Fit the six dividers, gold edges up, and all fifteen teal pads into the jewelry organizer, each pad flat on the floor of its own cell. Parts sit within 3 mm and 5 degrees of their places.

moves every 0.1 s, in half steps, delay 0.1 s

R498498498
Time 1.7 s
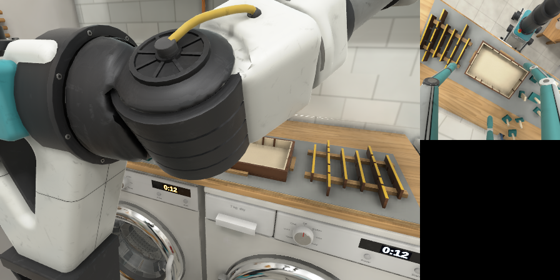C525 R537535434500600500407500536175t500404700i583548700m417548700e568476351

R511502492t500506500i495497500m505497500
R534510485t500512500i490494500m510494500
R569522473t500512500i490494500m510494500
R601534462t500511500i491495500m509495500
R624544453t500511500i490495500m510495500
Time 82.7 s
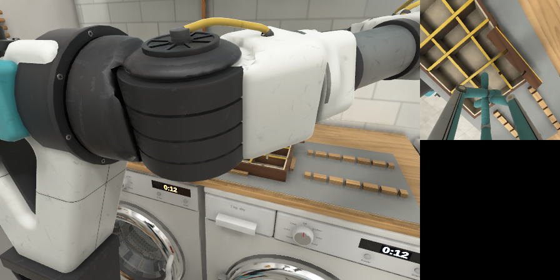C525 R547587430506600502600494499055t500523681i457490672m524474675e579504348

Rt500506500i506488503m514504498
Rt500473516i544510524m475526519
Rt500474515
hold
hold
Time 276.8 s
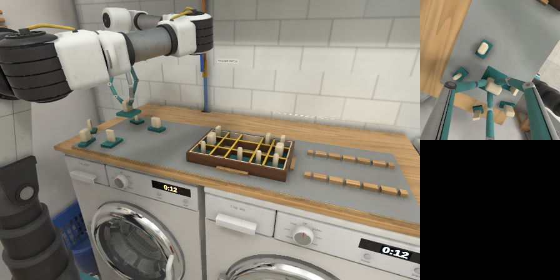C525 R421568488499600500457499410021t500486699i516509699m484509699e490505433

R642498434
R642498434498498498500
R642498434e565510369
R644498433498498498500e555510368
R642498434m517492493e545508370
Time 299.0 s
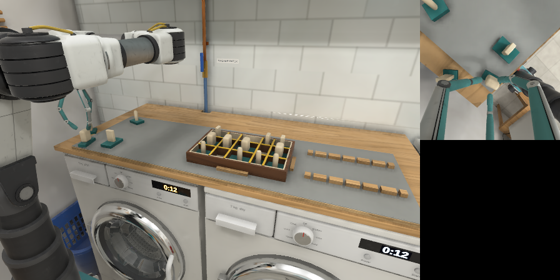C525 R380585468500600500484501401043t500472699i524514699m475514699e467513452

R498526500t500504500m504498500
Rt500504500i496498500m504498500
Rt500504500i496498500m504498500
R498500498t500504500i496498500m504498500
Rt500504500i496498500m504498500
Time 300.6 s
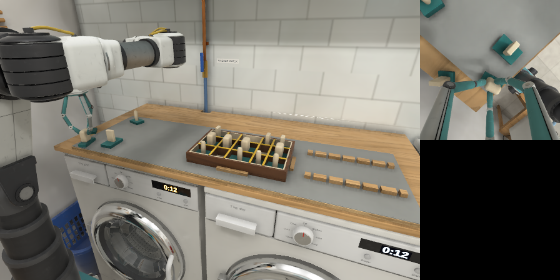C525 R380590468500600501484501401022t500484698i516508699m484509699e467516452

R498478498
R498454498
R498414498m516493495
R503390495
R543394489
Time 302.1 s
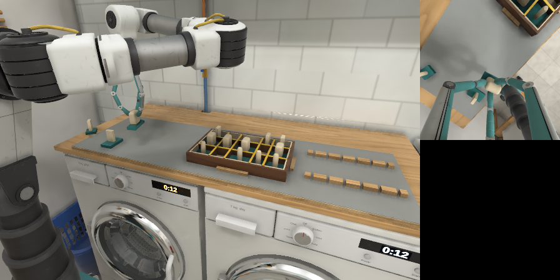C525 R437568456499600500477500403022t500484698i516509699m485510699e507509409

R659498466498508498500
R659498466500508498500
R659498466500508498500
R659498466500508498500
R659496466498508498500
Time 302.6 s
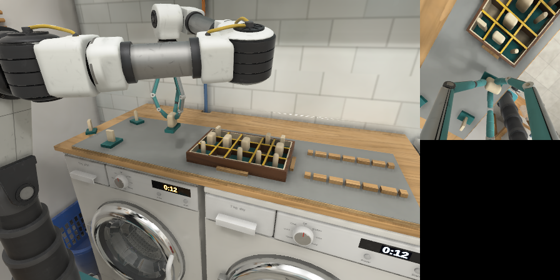C525 R471568449499600499472499404022t500484698i516509699m485510699e516512378

R661498465498508498500t500508498i482494494
R659498466500508498500
R659498466500508498500
R659496466500506498500
R659496466500506498500
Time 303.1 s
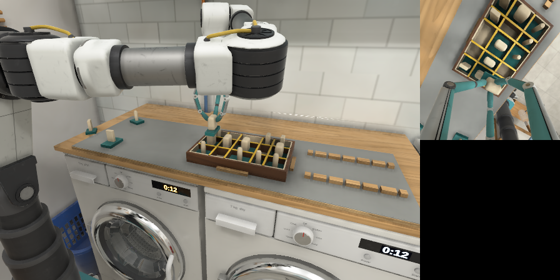C525 R505568442498600498466498406022t500485698i516509699m484510699e516514358

R659500466500506498500
R655514466500506498500
R643530468500506498500
R604548478
R560556485
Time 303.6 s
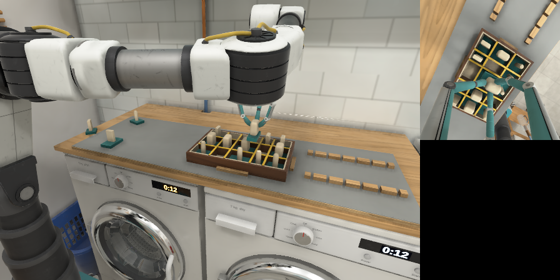C525 R537572435498600498462497407022t500485698i516509699m484510699e515514352

R525542494
R506522497
hold
hold
hold
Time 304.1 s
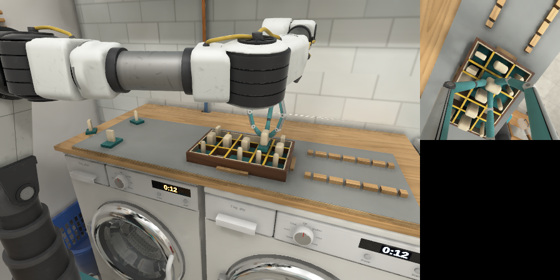C525 R543579434499600498462498408022t500485698i516509699m484510699e515516351

Rt500507498m518494494
hold
hold
R496494499
hold
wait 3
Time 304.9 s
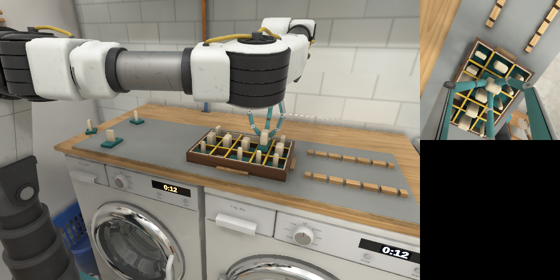C525 R543579434499600498462498408022t500484698i516509699m484510699e515515351

R496498501500502500500
R496500503498504498500
R497502505t500506499i482494494m518495494
R496506503
R496508501
R498508498
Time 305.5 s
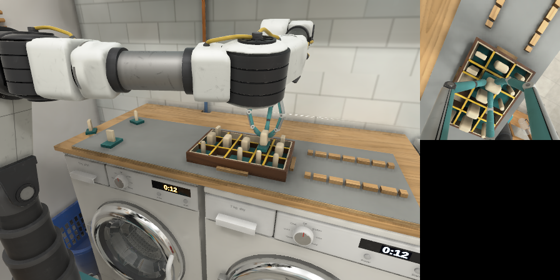C525 R543580435499600497460497408022t500484699i516509699m485510699e515516352

R498508498
R498510498
R496510499
R496512499
R496512499
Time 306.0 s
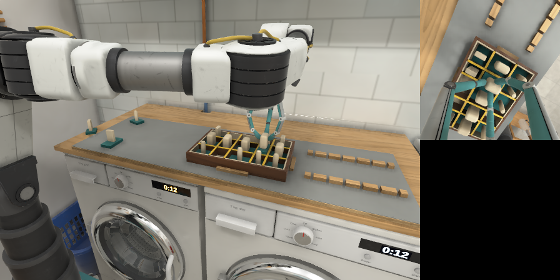C525 R543582435499600497460497408022t500484699i516509699m485510699e515516352

R498512498
R498510500
R498512500
R498512498
R498512498
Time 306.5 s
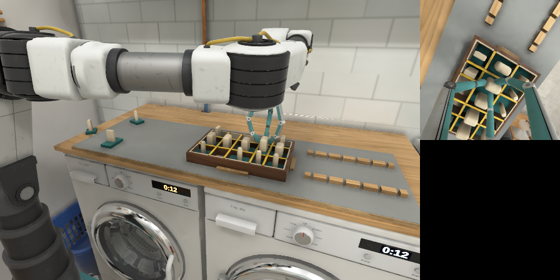C525 R543585435499600497460497408022t500484699i516509699m485510699e515517352

R498510498
R496510499
R496508501i481495494
hold
hold
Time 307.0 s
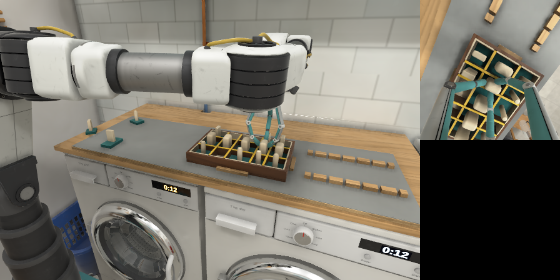C525 R543588435499600497460497408022t500484699i516509699m485510699e515517352

hold
R498500498t500503499i491497497m509497497
Rt500499500i500499500m500499500
Ri501500500m499500500
R498498498t500498500i501501500m499501500
Rt500498500i501501500m499501500
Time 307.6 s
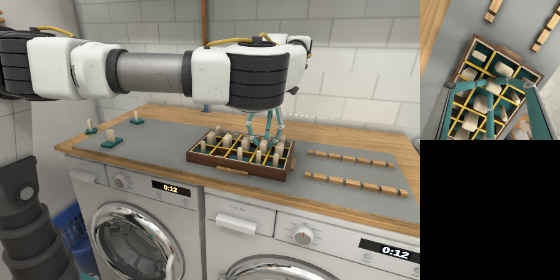C525 R543588435499600497460497408026t500483699i518510699m482511699e515517352

Rt500497500i502501500m498502500
Rt500494500i504502500m496502500
R496496499t500494500i503501500
Rm498500500
hold
R495496497
hold
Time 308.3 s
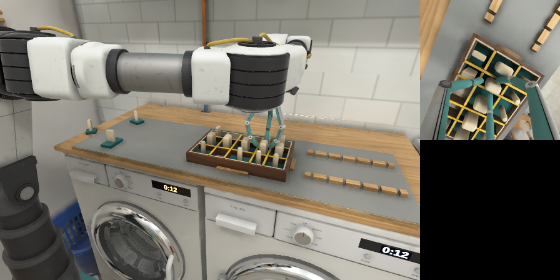C525 R543588434499600497460497408036t500475699i521512699m478513699e515517351

R495496495
hold
hold
R498496498
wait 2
R496470501
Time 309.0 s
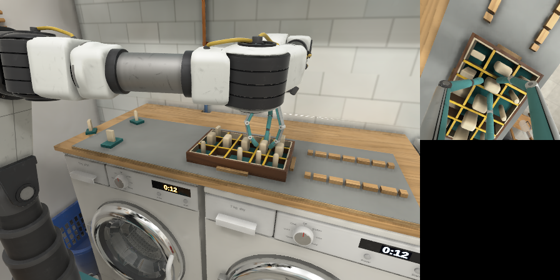C525 R543588434499600497460497408036t500475699i521512699m478513699e515517351

R490446503t500501500i498499500m502499500
R459432524i497499499m503498499e505486517
R422438548t500506499i492496498m508495498e505488534
R388458572500498500500t500499500i500500501m500500501e508488549
R369476585t500503499i496497499m504498499
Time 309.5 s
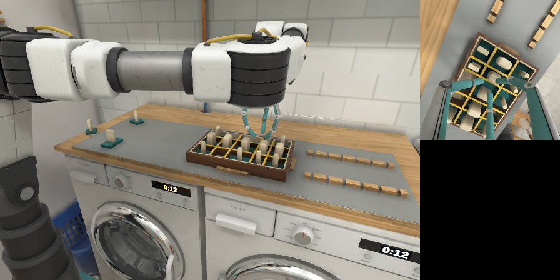C525 R538580437499600497460497408029t500478699i518510698m482510698e515515353

R362490588500496500500t500499501i503501501m498502501
R358496591t500502500i497498499m504498499
R358498591500496500500t500506499i492496498m508495498
R358498591t500500501i502502501m498501501
R358498591502496502500
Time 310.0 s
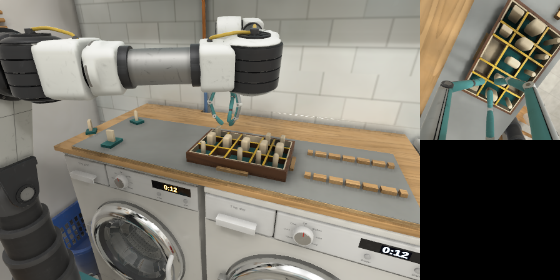C525 R510577456500600497462497408020t500481698i514508698m487508698e516515370

R358498591502496502500t500496501e484498610
R358498591502496502500
R358496591502496500500
R358496591502496500500
R360496590502496500500
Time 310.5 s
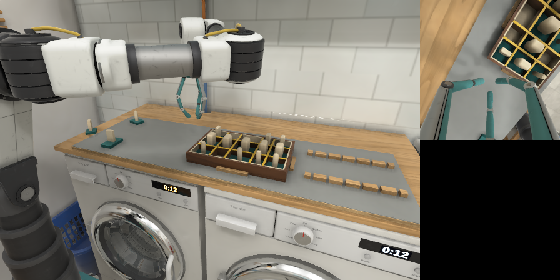C525 R481577475500600498465498406030t500478699i519511700m482511700e513514395

R360498590502496502500
R360498590502496502500
R358498591502496502500
R358498591502496500500e415494616
R358498591502496500500e404492614
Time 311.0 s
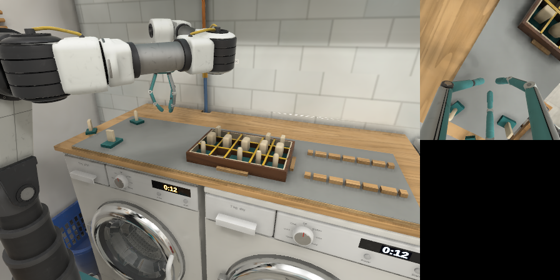C525 R452577495500600498467498406030t500478699i519511700m482511700e500515422

R360496590
R360498588502498500500
R365500585504498499500
R393512567
R426524546
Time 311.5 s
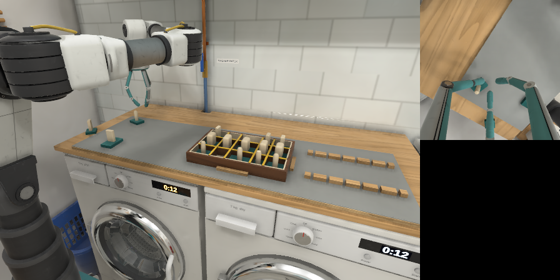C525 R423577515500600498469499405030t500478699i519511700m482511700e477513446

R461522522
R483512509
R494502501
hold
hold
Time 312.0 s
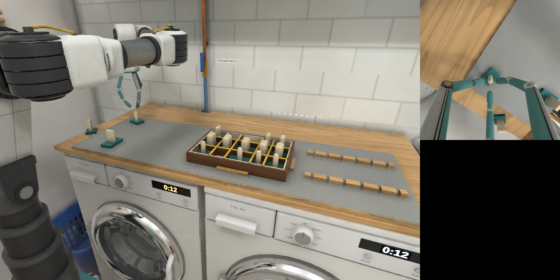C525 R414581521500600500470500405030t500478699i519511700m482511700e469514451

hold
hold
R498510498500498500500
R497524496
R497538496
R496544499t500502500i498498500m502499500
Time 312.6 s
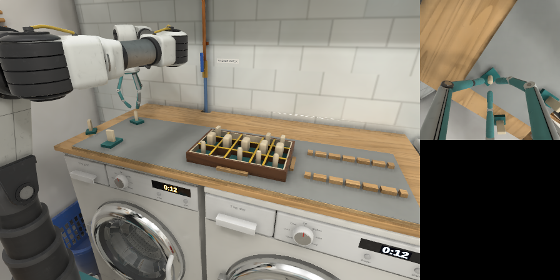C525 R414582521500600500470500405030t500478699i519511700m482511700e469515451

R496536499t500505500i496497500m504497500
R496524499i496497500m504497500
R498512498t500505500i495498500m504497500
R498504498t500505500i496498500m504498500
Rt500502499i497499499m503499499
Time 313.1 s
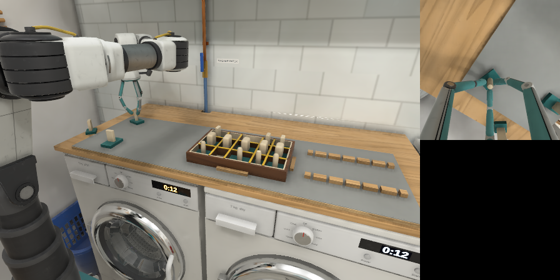C525 R413589521500600500471500404019t500484699i514508700m486508700e469519451

Rt500506498i492495497m509496497
Rt500510497i487492495m514492495
Rt500508498i489494496m511494496
hold
hold
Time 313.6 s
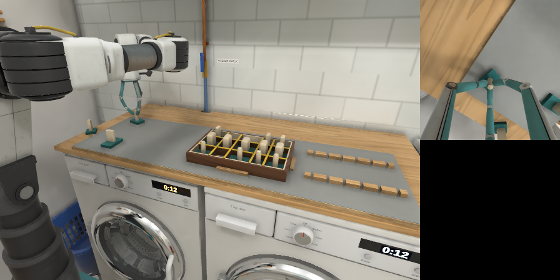C525 R414590521500600500471500404011t500488699i511506699m490506699e469519451

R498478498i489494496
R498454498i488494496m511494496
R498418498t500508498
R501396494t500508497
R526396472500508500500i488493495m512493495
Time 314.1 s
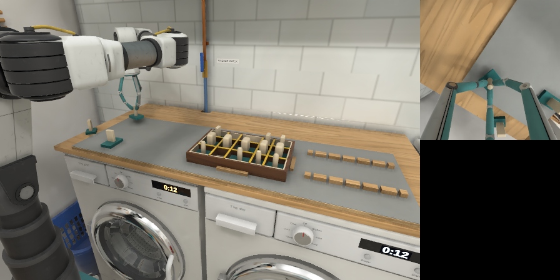C525 R414581521500600500471500404011t500488699i511506699m490506699e469516451

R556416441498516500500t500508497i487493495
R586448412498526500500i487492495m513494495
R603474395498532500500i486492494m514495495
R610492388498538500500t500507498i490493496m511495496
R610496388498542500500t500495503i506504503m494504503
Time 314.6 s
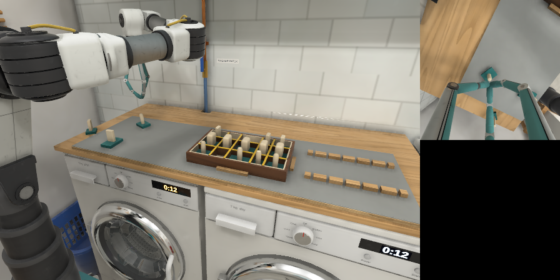C525 R428568506500600500457500410000t500493697i504502697m495502697e483509441

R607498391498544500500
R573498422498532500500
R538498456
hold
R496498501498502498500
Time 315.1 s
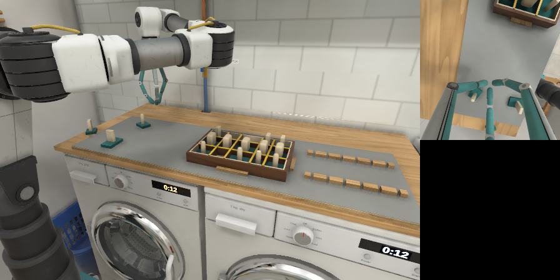C525 R445568489499600500437499422011t500488700i510506700m490506699e500511421

hold
hold
R498498498
R492498503t500496500i503502500m497502500
R474498518500498500500t500491500i508504500m492505500
R452498542500496500500t500491500i508504500m492505500
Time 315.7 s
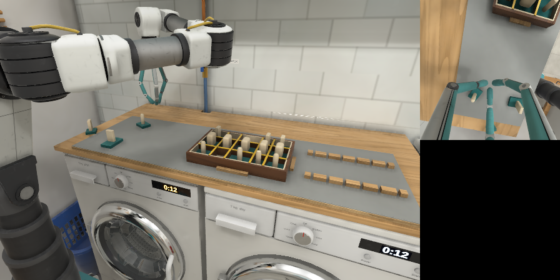C525 R445568489499600499437499423013t500487700i511507700m489506699e500511422

R424500568502494500500
R406508585502492498500
R402532588502490498500
R413554576502490498500
R443568549502492500500
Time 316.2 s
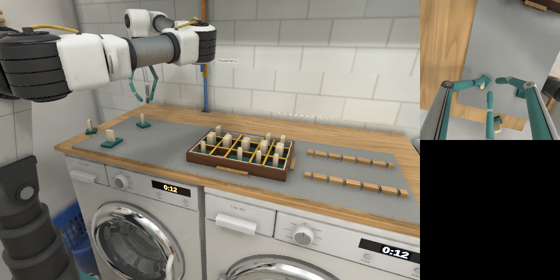C525 R431570503500600499440499420031t500478700i519511700m481511700e487511437

R469560523
R491540505
hold
hold
hold
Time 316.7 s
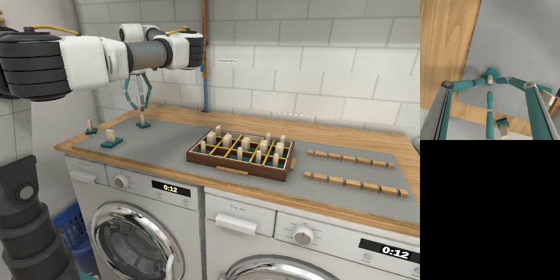C525 R424581509500600500443500418031t500478700i519511700m481511700e481516442

hold
R496510499
R494524499
R494538499
R496542501t500503500i497498500m503499500
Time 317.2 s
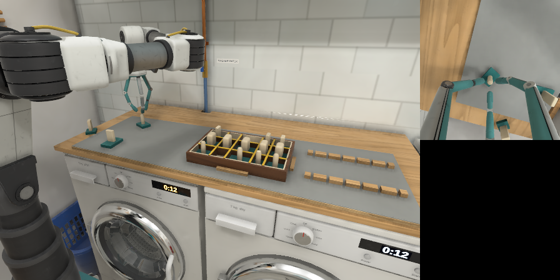C525 R424583509500600500443500418031t500478700i519511700m481511700e482517442

R498534500t500506500i495497500m504498500
R498524498m504497500
R498512498t500506500i495497500m504497500
Ri496498500m504497500
Rt500503499i496498499m503498499
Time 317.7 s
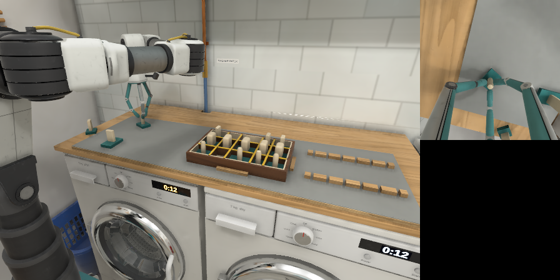C525 R423590510500600500443500418016t500486700i513507700m486508700e481520442

Rt500507498i491495497m508496497
hold
Rt500507498i491494496m509495497
Ri491494496
Ri492495497
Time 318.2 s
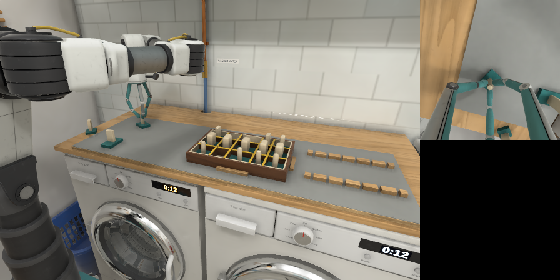C525 R423590510500600500443500418011t500488699i510506699m489506699e481520442

R498486498t500505498m507496497
R498468498i493495497
R498436498
R496406499t500507498i491495497m509496497
R512394484500504500500i489494496m510495497
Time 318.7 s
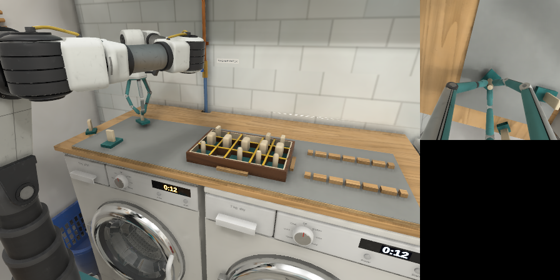C525 R424584510500600500443500418011t500488699i511506699m489506699e482518442

R538402458500512500500t500508497
R572430426500522500500m510494496
R595460405500530500500i490494496
R607484394498536500500
R611496390498542500500i489493496m511494496
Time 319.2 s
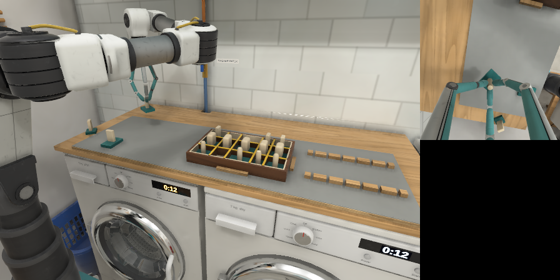C525 R435568498500600501433501426011t500489699i510506699m489506699e491511433

R611498390498546500500t500509497i487492494m513493495
R608498388498548500500e578506363
R608498388498550500500e567500358
R608498388498552500500i487492495
R609498390498552500500
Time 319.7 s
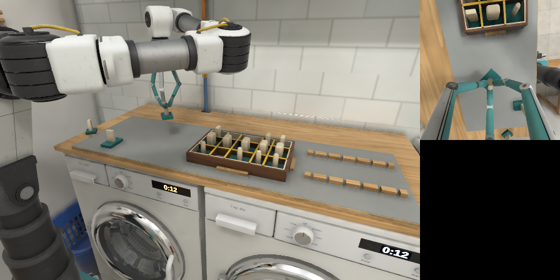C525 R459568475499600501412500453011t500489699i510506699m489506699e509512406

R609498390498552500500
R611498390498552500500
R611498390498550500500
R610498388498548500500
R611498390498546500500
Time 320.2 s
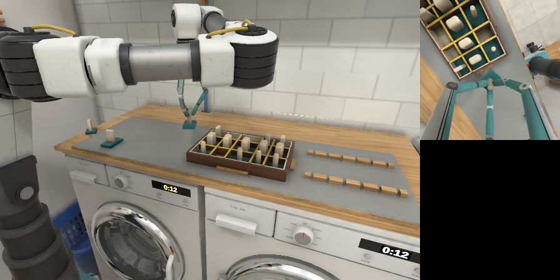C525 R483568452499600501401499488011t500489699i510506699m489506699e516513374

R607508393498540500500
R602524397500536500500
R582542415500528500500
R554554443500520498500
R526550472498512498500
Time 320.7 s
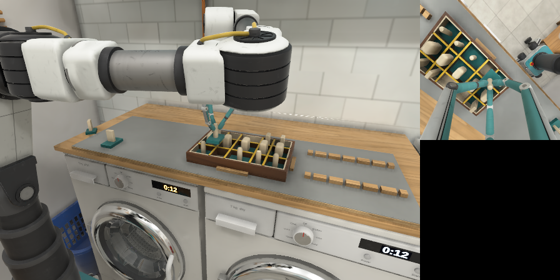C525 R504573431498600501401498516011t500489699i510506699m489506699e513514344

hold
hold
hold
R496498499
hold
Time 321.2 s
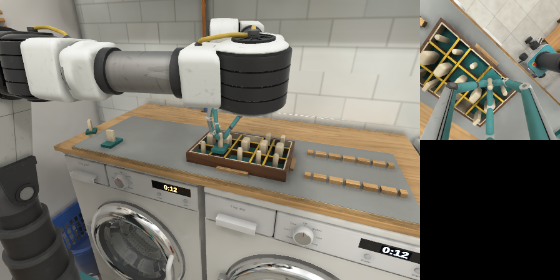C525 R507579428498600500402498519011t500489699i510506699m489506699e512515340

hold
R498498498502500500500
R496498499502498500500
R496500499502494502500
R496504501502492502500
R498506500
R498508500
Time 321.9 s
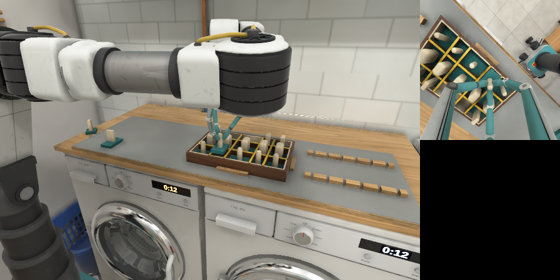C525 R506579429498600501401498517011t500489699i510506699m489506699e512515339

R498508498
R496508499
R496510499
R496510499
R498512500
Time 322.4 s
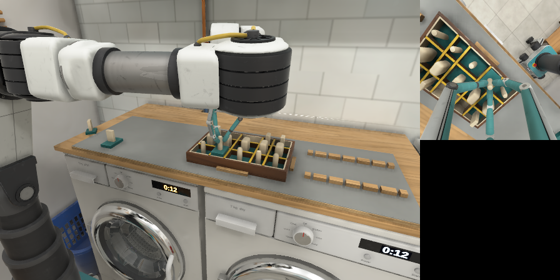C525 R506582429498600502401497516011t500489699i510506699m489506699e512515339

R498512500
R498512500
R496512499
R496512499
R496512499
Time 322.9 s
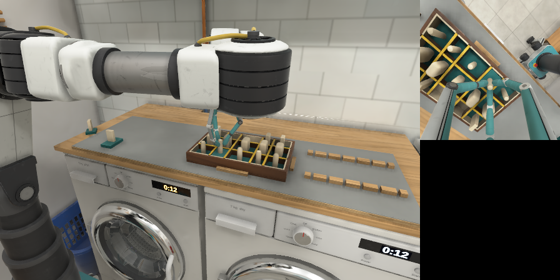C525 R507585429498600502401497516011t500489699i510506699m489506699e512515339

R498512498
R498512500
R498512500m514492494
R496508501
R496504499
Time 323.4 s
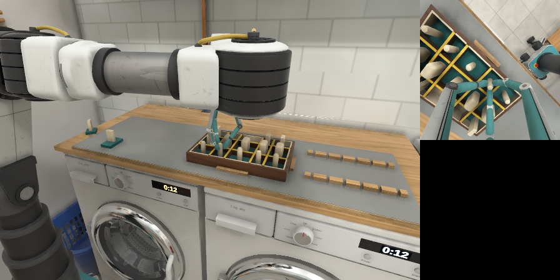C525 R507588429498600502401497516011t500489699i510506699m489506699e512515339

hold
Rt500506499i490493496m511494496
R498500498t500508498i488492495m513493495
Rt500509497i486492494m515492494
Rt500508498i489494496m511494496
Rt500502499i496498499m504498499
Rt500499500i501500500m499500500
Rt500498500i501500500m499501500
Rt500498500i502501500m499501500
Rt500498500i502501500m498501500
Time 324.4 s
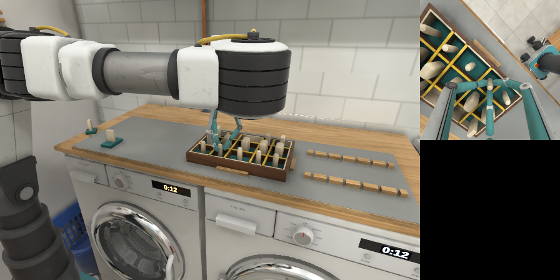C525 R506589429498600502401497516014t500487699i511506699m487507699e512515339

Rt500495500i505503500m496502500
Rm496502500
Rt500497500m498502500
hold
R496492501t500499500
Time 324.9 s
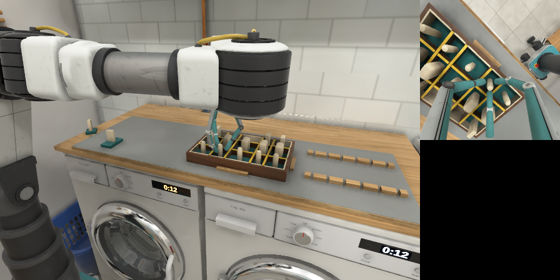C525 R506589429498600502401497516025t500481699i517509699m483509699e512515339

R496472501
R488450504500496500500t500496500i503502500m497502500
R455444521500486500500
R412454544500476500500
R376470564500464500500e522502592
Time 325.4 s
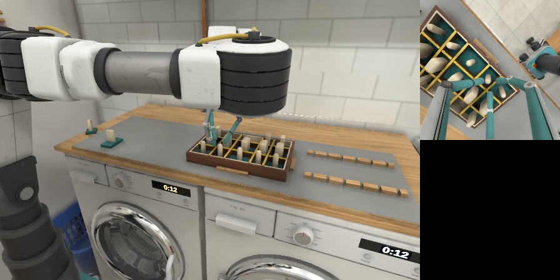C525 R503582430497600502401497511032t500477699i519511699m481511699e512515340

R357486573498456500500e522500614
R352492575500448500500
R350496576500442500500
R350498576500438500500
R348498576500434500500
